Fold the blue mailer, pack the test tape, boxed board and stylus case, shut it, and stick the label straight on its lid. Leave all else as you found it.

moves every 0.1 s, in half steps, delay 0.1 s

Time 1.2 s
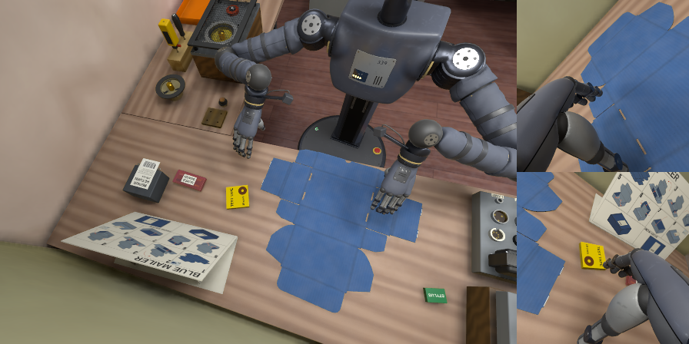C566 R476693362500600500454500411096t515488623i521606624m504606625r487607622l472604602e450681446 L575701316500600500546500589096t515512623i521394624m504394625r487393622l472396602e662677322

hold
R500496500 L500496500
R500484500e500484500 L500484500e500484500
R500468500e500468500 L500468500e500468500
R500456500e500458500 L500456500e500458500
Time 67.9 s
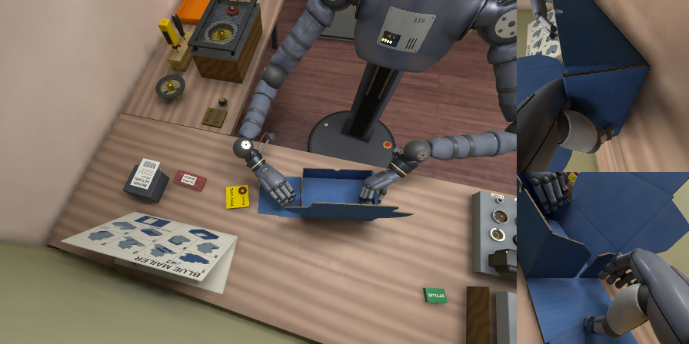C566 R500722324533587463558450436056t517512625i521583626m504583625r488584622l472586609e493690429 L573724311494566425600500493004t515462623i520443624m504443624r488443621l472440610e679687351

R493434508498502499500t498499500 L495504493486490492500t504470485r500505498
R481448537493506496500 L498506496489492496500i499514494m500506497
R469476570489512491500t499498500 L501504498492498498500
R462496589486514488500 L503504499493504500500
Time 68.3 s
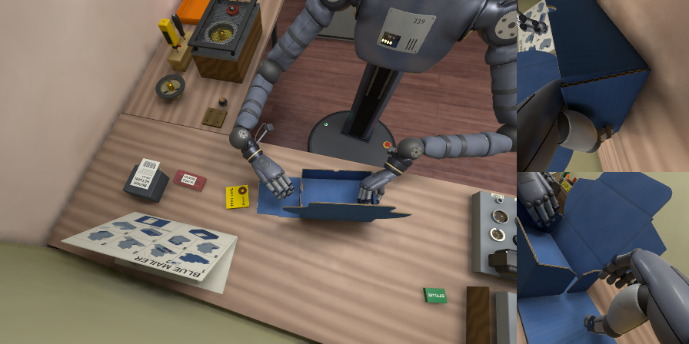C566 R498711329534585459555447436056t515512625i521583626m504583625r488584622l472586609e489689434 L572724311502563423600495498004t515461623i521443624m504442623r488442622l472442610e675690352

R459502594485514489500 L504504500495510504500
R459504594485514489500e509512605 L510506503498518508500
R461506591485514489500e515508597 L513506505498524511500
R463516583485512489500e524512579 L516506505498524511500
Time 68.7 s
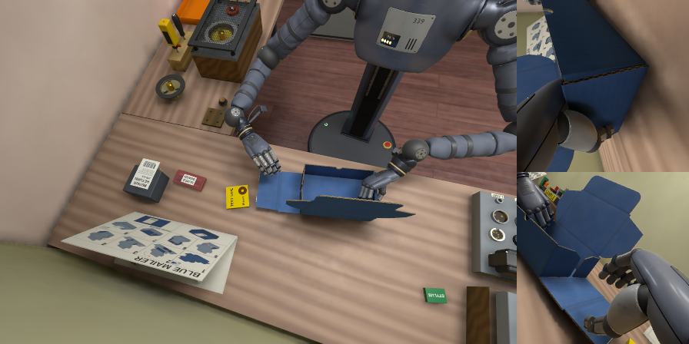C566 R488711348535577446543436437057t515511625i521583626m504583625r488584622l472586609e489693457 L573724311492563423599499489004t516461624i521443624m504442623r488443621l472442610e679687351

R469526570489510491500 L514506504498524511500
R481534540494506494500 L511508502499520509500
R495532513 L507506500499516506500
R500520500 L505506499498510503500
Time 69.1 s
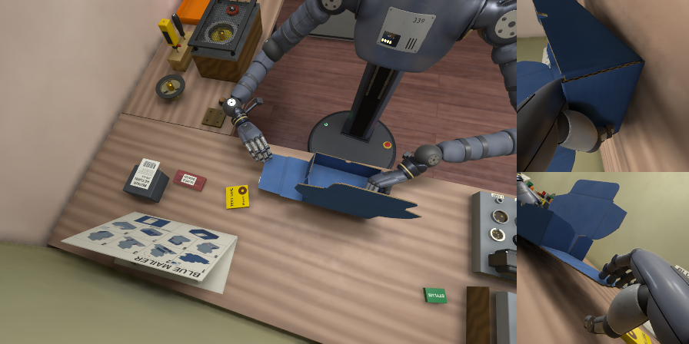C566 R483715360536571439536429439057t515511625i521583626m504583625r488584622l472586609e494695470 L575724313476563426596507474004t517461623i521442624m504443623r488445621l472442610e686681351

R501508498
hold
Lt501470485i499515494m500504499r500501500
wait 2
R501502498
R502502497
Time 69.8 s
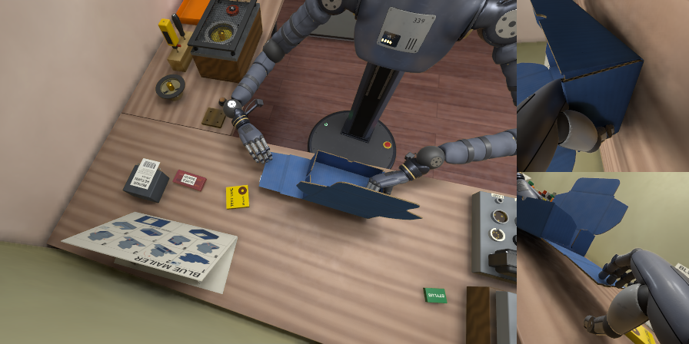C566 R483717360536571439536429439057t515511625i521583626m504583625r488584622l472586609e495696469 L575724313474563427596507472004t516461624i520442624m504443624r488445621l472442610e688680350

hold
hold
hold
R507504488500498500500 L500504500497502498500
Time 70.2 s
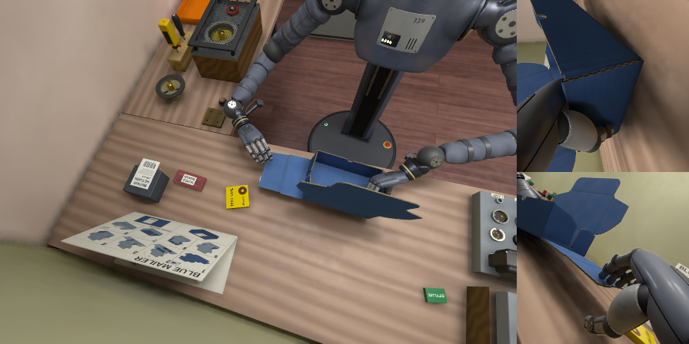C566 R483717360536571439536429439057t515511625i521583626m504583625r488584622l472586609e495696469 L575724313474563427596507472004t516461624i520442624m504443624r488445621l472442610e688680350

R512506475500496500500 L498504499494500494500
R517508463500494500500 L498504499493500492500
R519510460500492500500 L498504499495502493500t500470485
R518510464500492500500 L499504497495502497500
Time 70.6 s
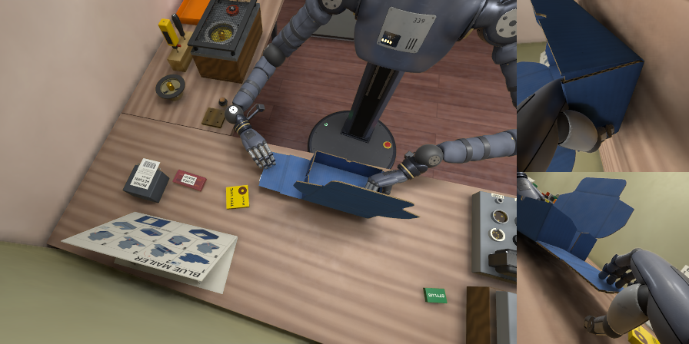C566 R486719354538571440538429440057t515511625i521583626m504583625r488584622l472586609e495697464 L575724313477563426596502472004t516461623i520442624m504443624r488445621l472442610e686679349

R514506471500494500500 L499504497495500497500
R510502483 L495504497493494496500
R501502494 L490504497492490493500
L488504497493490492500
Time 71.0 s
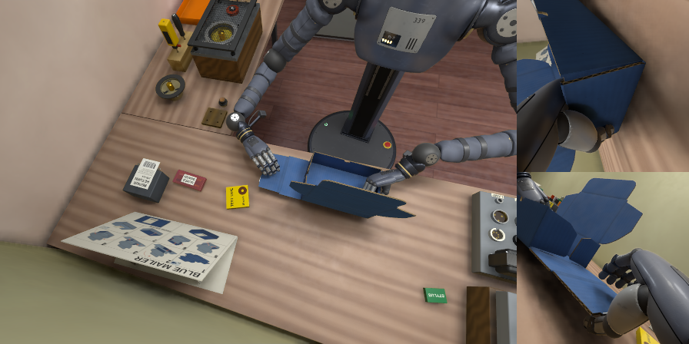C566 R489720349540571442540429442057t515511625i521583626m504583625r488584622l472586609e495698457 L574724313481563425597499474004t516461624i520442624m504443624r488444621l472442610e685680349

L487504495492492493500t500473487i500512495m501504498
L491504495495494497500t499478491i500510497m501503499
Lt499485494i500506498m500502499r500502499
Rt500501499 L501502498t500495498i500502499m500501499r500501500
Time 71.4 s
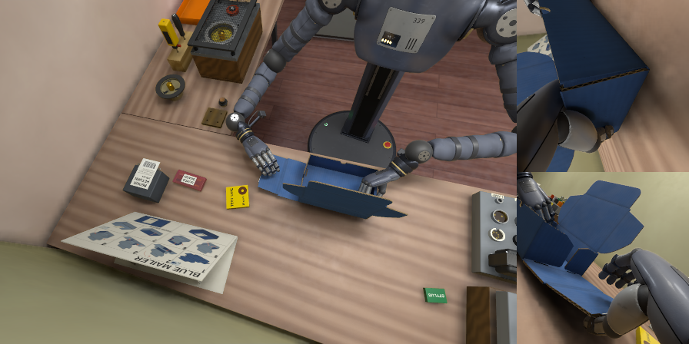C566 R489720349540571442540429442058t515510625i521583626m504583625r488584622l472586609e495698457 L572724313487563423598494479004t515462624i520443624m504442624r487443622l472442610e680683348

Lt501500500i500499500m499500500r500499500l500499500
L499502497498500499500t500501500i500498500m500498500r500498500l500498500
L500502500503500499500m500499500r500499500
L501502503513500498500t500501499i500498500m500498500r500498500l500497500
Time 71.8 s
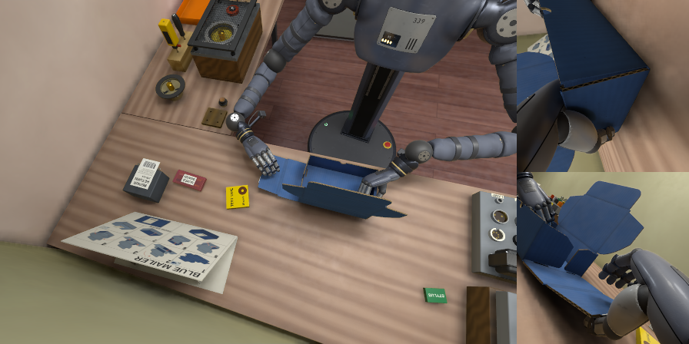C566 R489720349540571442540429442057t515511624i521583626m504583625r488584622l472586609e495698457 L572724313487563423598494479008t515464624i520441624m504441624r487441622l472441610e680683348

L499500506521502496500t500504499i500496500m500496500r500495500l500495500
L499498506529504494500t500509500i500493501m500494501r500493500l500492500
Rt499500501 L499498509534504494500t500510500m500494501r500494500l500493500
L499498509535502495500t500508501i501495501m500496501r500495500l500494500
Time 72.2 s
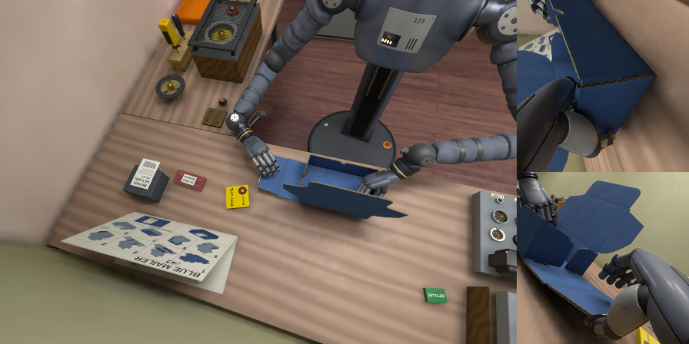C566 R489720349540571442540429442057t515511624i521583626m504583625r488584622l472586609e495698457 L572724315488576436597495476019t515470624i520435625m504436624r487436622l472434610e679679344

Rt500500501 L499498509535502495500i501497500m500496500r500495500l500495500
Rt500501500 L499496509531504495500m500497500
L499498506524504495500t500503500i500496500m500495500r500495500l500496500
L498500503514502499500l500497500
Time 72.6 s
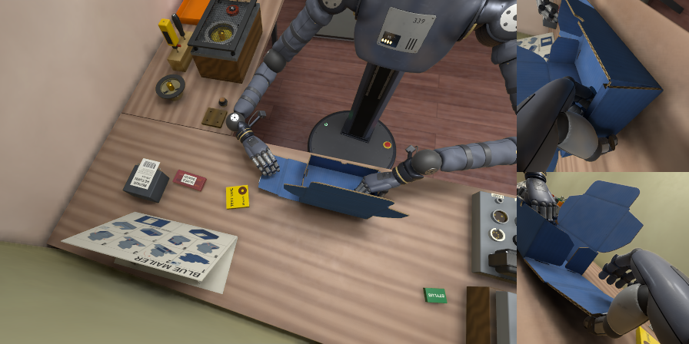C566 R489720349540571442540429442057t515511625i521583626m504583625r488584622l472586609e495698457 L572725317489589456596498473030t515476624i521431625m504431625r487430622l472428610e678673339

L499502502507500500500t500503500i500496500m500496500r500496500l500496500
Lt500503500i500496500m500497500r500497500l500496500
L499502502t500504500i500496500m500496500r500496500l500496500
Rt501500500 L500504500t500505500i500496500m500496500r500496500l500496500
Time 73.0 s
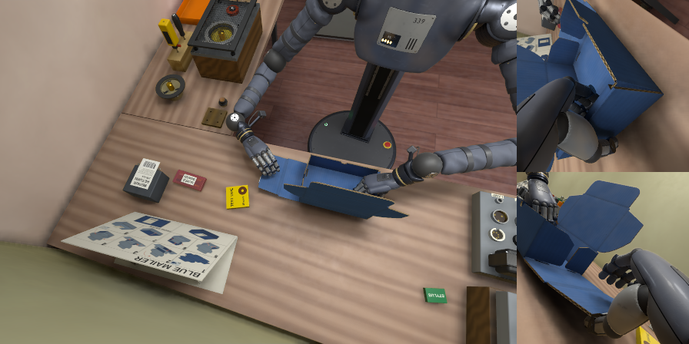C566 R489720349540571442540429442057t515511624i521583626m504583625r488584622l472586609e495698457 L571725318490591460596499472038t515479624i521426625m504426625r487426622l472424610e677671338

L500504500i500497500
L498504499t501505500i500496500m500496500r500496500l500496499
L497504501
L499506502t500504500i500496500m500495500r500496500l500496500e499496497
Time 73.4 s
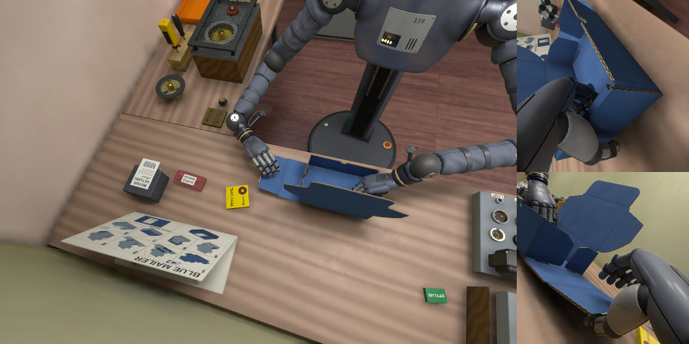C566 R489720349540571442540429442057t515511624i521583626m504583625r488584622l472586609e495698457 L571726318490591460596499472049t515485624i521421625m504421625r487421622l472419609e676672339

L500508500t500503500i500497500r500497500l500497500
L500516500t500503500i500496500m500496500r500496500l501497500
L500524500t500503500i500495500r500497500l501497500
Rt499500500 L501526498t500503500i500494500m500498500
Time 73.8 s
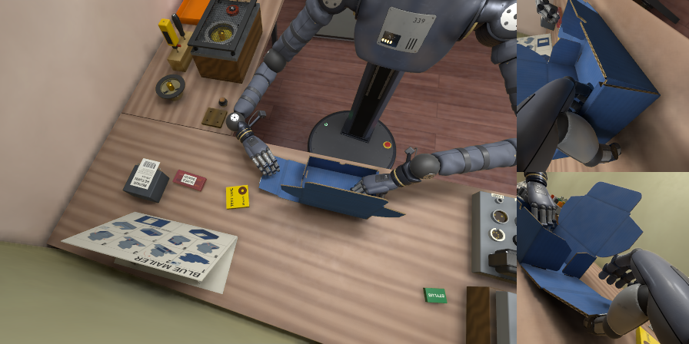C566 R489720349540571442540429442057t515511624i521583626m504583625r488584622l472586609e495698457 L571727318489591460596500472054t515488624i520421625m504417625r487417622l472415609e676672338

R501498498502498501500 L501532498i501492501
R504488493507496504500 L502532497i502491501
R509476489514496508500 Li502489502
R515462486520494514500t501500500 Li503487502
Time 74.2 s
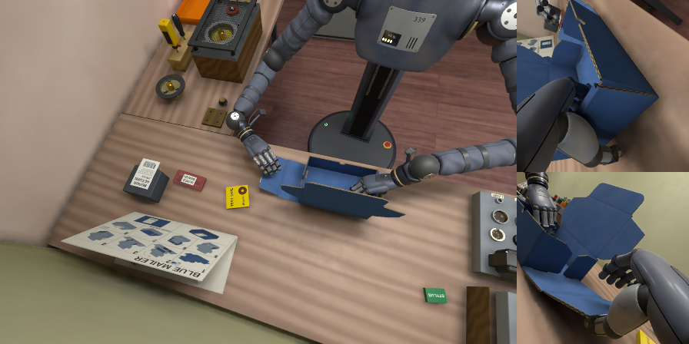C566 R490718349540573444543432441057t514510624i521583626m504583625r488584622l472586609e494697457 L570728319486591460596502472057t515491624i519422624m504416625r487416622l473413609e677672339

R523450484523490516500 Li503486502
R535442479525488517500t501501500e450450483 Li504484501
R549442475526486520500 Li504483501
R556444475524486519500 Li505482501
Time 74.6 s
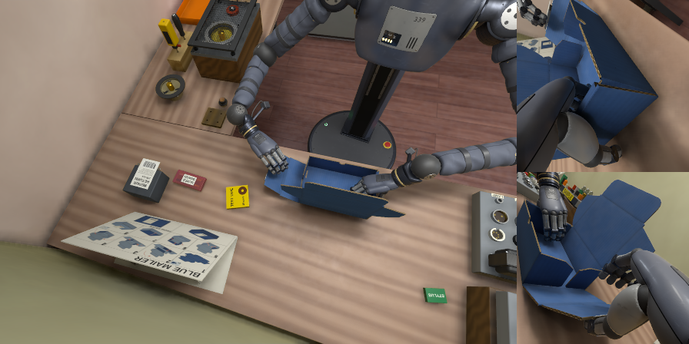C566 R497707347533586461555449434058t515510624i521583626m504583625r488584622l472586609e486689455 L571728319486591460596503472057t515491624i519421625m504416625r487416622l473413609e677672339

R561450475520488517500 Li505481500
R563456474517488515500t501502500 Li506481500
R567462472515488514500r500497500l500497500 Li506480499
R572474472515490511500t501506500i500497500m500498500r500494500l500494500 Li507480499
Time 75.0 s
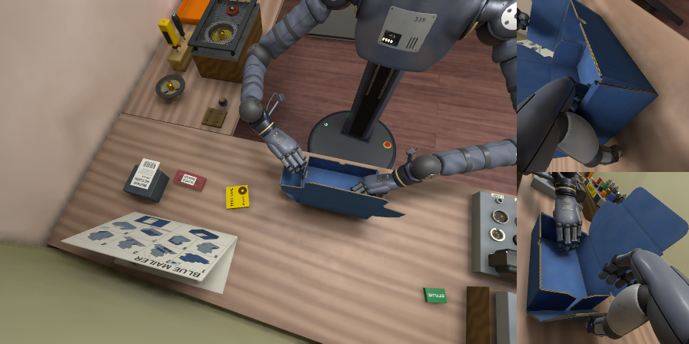C566 R510696344524594476567466434058t515510624i521583626m504583625r488584622l472586609e480681445 L571727318486591460596503472058t515491624i520420625m504416625r487416622l473413609e677672339

R576486472514490512500t501513499i500494499m500497499 Li507479499
R575500474512490511500t501523497i500489499m500494499 Li507478499
R572508475510490510500t502523496i500489499m500494499 Li506477499
R561522478510490510500t501515497i500493500m500496500 Li506477498
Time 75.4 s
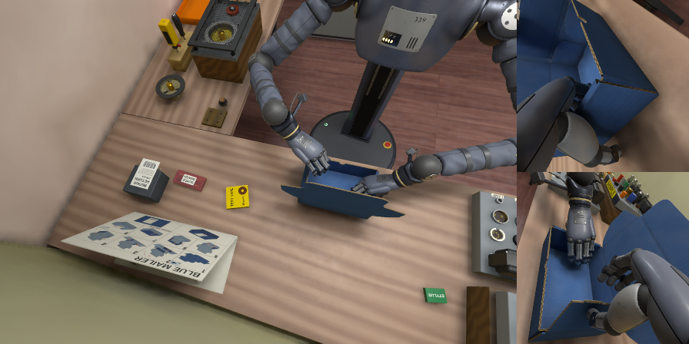C566 R527694340516598486575479437037t515524623i521575625m504579624r488578622l472580609e482679432 L571727318486591460596503472058t515491624i521419625m504416625r487416622l473413609e677672339

R553534480510490510500t500492502i500502501m500498501r500498500l500498500 Li506477498
R541544485510492510500t499484503i500505501
R527542490508492509500t500480503i500506501m500502501r500501500l500501500
R486512501502498501500t500485501i500504500 Li506496499
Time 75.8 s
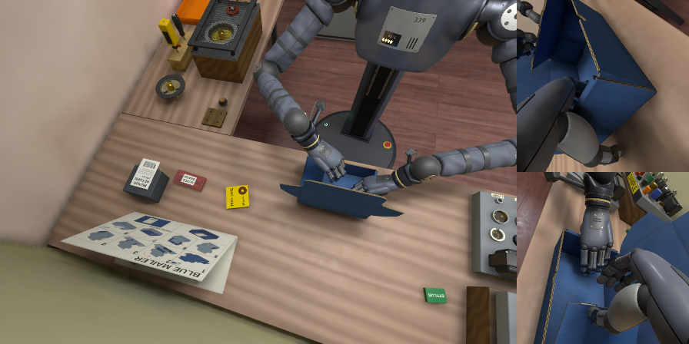C566 R538701337508600494580491441040t514520624i521574626m504576625r488576622l472578609e487680422 L571728318486591460596503472069t515491624i521399624m504416625r487416622l473413609e677672339

R442478512493506492500t501490500i500503500 Li506504500
R416468518489510487500t500492499i500504500m500503500r500503500l500503500 Li505511502
R407474520489510487500t501493499i500505500m500505500r500505500l500505500 Lt503498500i504517503
R407484517487504486500t501496499 Li503520503
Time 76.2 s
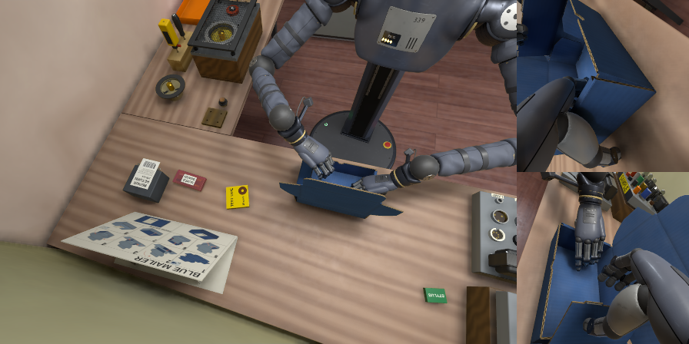C566 R526697340513599489577484438057t515506625i521579626m504579625r488580622l472582609e484679428 L570728318486591460596503472072t513493624i522395622m504416625r487416622l473413609e676673339

R406492515484496488500i500503500m500503500r500503500l500503500 Lt503497500i502523503
R412500509478488490500t500504500m500502500 Lt504497501i502527503
R418506506474482489500t500505501i500502500m500502500r500502500l500502500 Lt504496501i501530503
R422510503474480489500 Li501530501
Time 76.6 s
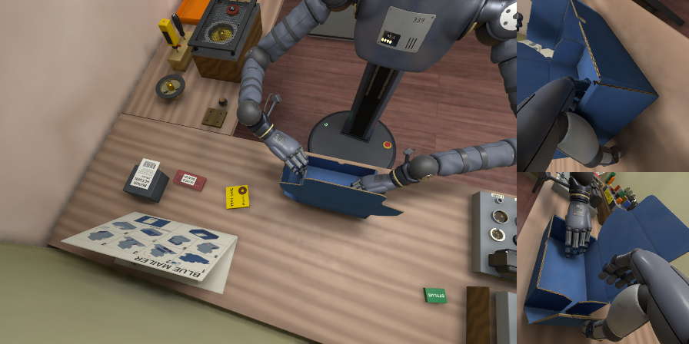C566 R507695343522595477578468446063t516505624i521583626m504583625r488583622l472586609e480678438 L569728319485591461596504472067t515491624i522402624m504416625r487416622l473413609e676673339

R421510500474478489500i500502500m500502500r500502500 Lt501496500i501516502m500501500r500502500l500502500
R421512500474478489500 L513530494500498488500t500486499i500511501m500504500
R423510501475480492500t499500500i500502500r500502500l500501500 Lt500476496i500512500m500507499
R437508501480484495500m500501500r500501500 L508530493t500482497i501511500m500505499
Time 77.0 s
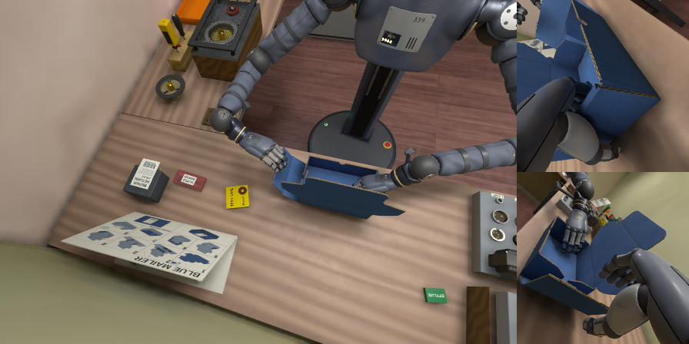C566 R490696343535586463581452466061t516508625i521585626m504585625r488585622l472587609e480679437 L570728319485591461596504472054t516483624i520410625m504418625r487417622l473415609e677673339

R454508499486488496500 Lt500490498i502513500m500507500r500503500l500504500
R474506497 Lt500495499i502513500m500504500r500507500l500507500
R491504495498498499500 Lt500499500i502511501m500502501
Lt500501500i502510501
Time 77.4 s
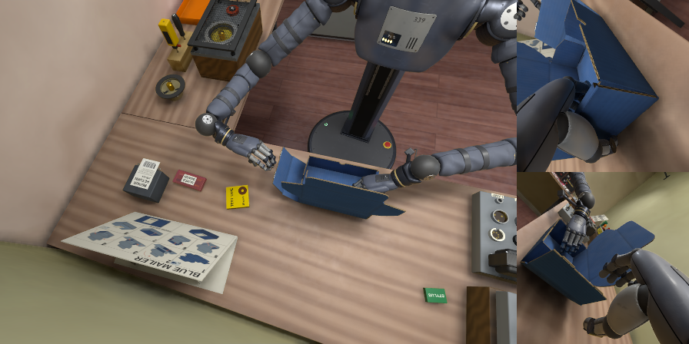C566 R483696343541581458582447477062t515508625i521586626m504586625r488586622l472588609e481677432 L570728319485591461596504472046t515478624i519409624m504425624r487423622l473421609e677673339

Lt500502500i502509501m500498500
Lt500502500i502508501m500499500
Ll500501500
R496504495 Lt500501500r500501500
R495506493 Lt500502500
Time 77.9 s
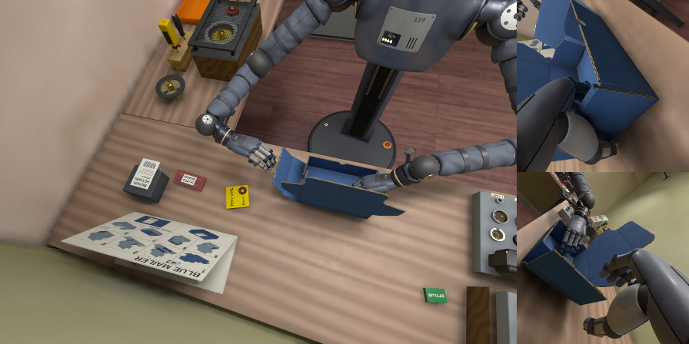C566 R483697343541581458582447477062t515508625i521586626m504586625r488586622l472588609e481677432 L570728319485591461596504472049t515481624i518410624m504424625r487424622l473422609e677673339

hold
hold
hold
R497520498
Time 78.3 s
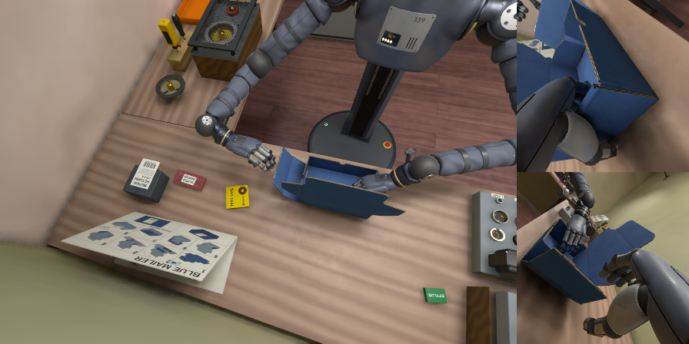C566 R482697343541581458582447477062t515508625i521586626m504586625r488586622l472588609e481677431 L570728319485591461596504472051t515482624i518410624m504424625r487425622l473423609e677673339

R493540500
R491566504502502501500
R494576503502504501500
R517544494
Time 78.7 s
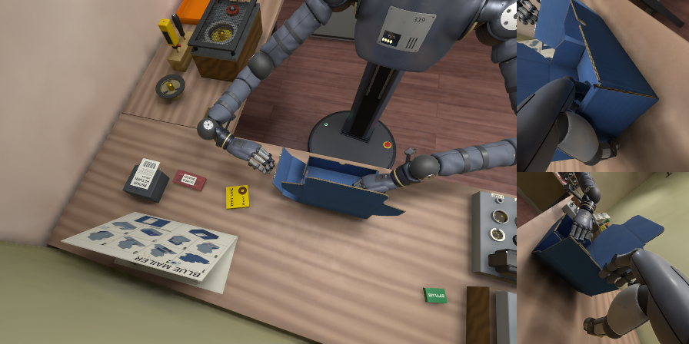C566 R481709344540581458582448476062t515508625i521586626m504586625r488586622l472588609e483680431 L570728319485591461596504472051t515482624i518410624m504424625r487425622l473423609e677673339

R544502484e506516517
R557478478e503512518
R559474479e506512513
R558474476e508512507
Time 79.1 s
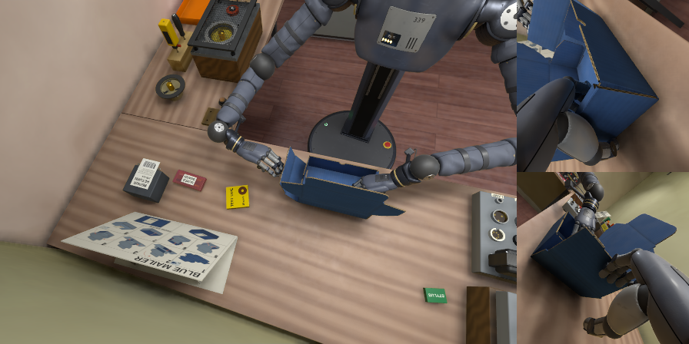C566 R490707342539581457582448475062t515508625i521586626m504586625r488586622l472588609e484682434 L570728319485591461596504472051t515482624i518410624m504424625r487425622l473423609e677673339

R560478477500502500500t500498500i500501500m500502500r500501500l501501500e509512505
R562488473498502503500e511514504 Li503507501
R563498472496502507500t500498500i500502500m500503500r500502500l500502500
R564504473496504507500m500501500l500501500
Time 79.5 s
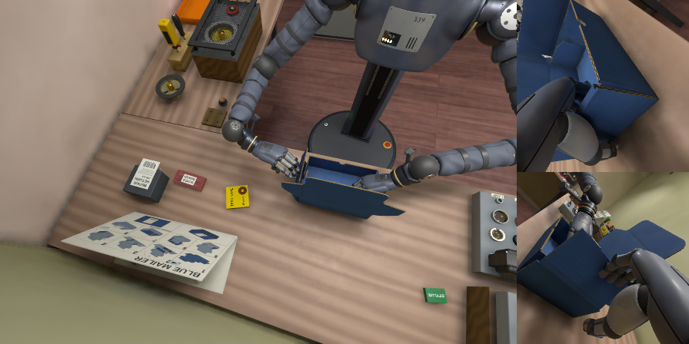C566 R505702337536582456583450475065t515507625i521586626m504588625r488587622l473590609e486685435 L570728319485591461596504472051t515482624i518410624m504424625r487425622l473423609e677673339

R562508473497504510500t500498500i500503500m500501500r500502500
R554522476498502515500
R545536478501502519500t500499500r500501500
R536548482501502522500t500505500i500499500m500498500r500499500
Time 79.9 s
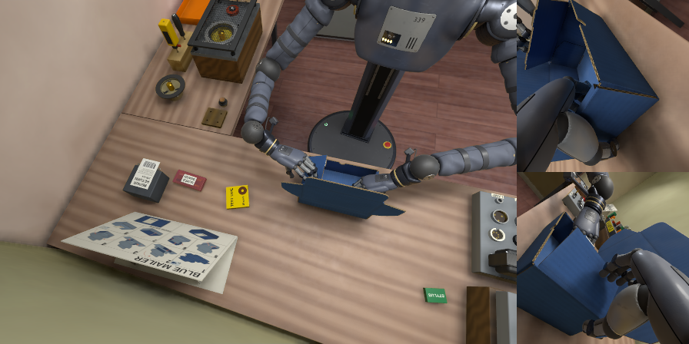C566 R517706333526585454587458474067t515505625i521587626m504588625r488589622l472590609e489688434 L570728319485591461596504472051t515482624i519410624m504424625r487425622l473423609e677673339

R525554485503502523500t501513500i500494500m500496500r500497500l500498500
R512554491505502524500t502527497i500486499m500492499
R500550496507500525500t502530494i500483498m500490498r500496500l500496500
R495540497507500520500t500494500i500499500m500499500r500497500
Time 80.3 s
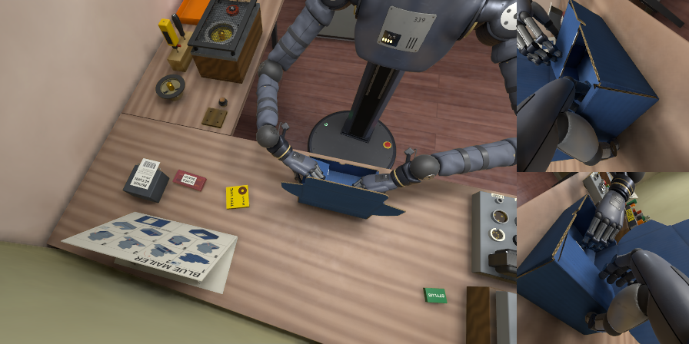C566 R520716331512588455592473472048t515519624i521581625m504583625r488586622l473588609e490690433 L570728319485591461596504472051t515482624i519410624m504424625r487425622l473423609e677673339

R499530497505500515500t501490501i500502500m500500501r500495500l500495500
R500524496506498510500t502486501
R495518497507500508500t500498500m500496500r500496500l500496500
R492516498505500507500t500510499i500496500m500499500r500495500l500495500 Lt500507500i502507501m500492500r500490500l500491500
